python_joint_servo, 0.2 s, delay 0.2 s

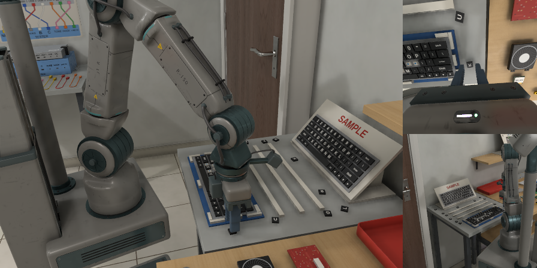R joints 41 10 -18 127 5 43 -48, 257 -310 32, 0 0 -100, -25 -97 0, 26. Torso joints 345. Base. Camera -25 -799 518, 37 82 -44, 90 -43 -5
arm.servo_j([0.717, 0.172, -0.316, 2.222, 0.082, 0.755, -0.832])
arm.gripper.move(0.026)
torso.move(0.345)
base.move(0.000, 0.000, 0.000)

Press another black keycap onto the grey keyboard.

arm.servo_j([0.722, 0.200, -0.313, 2.239, 0.098, 0.711, -0.839])
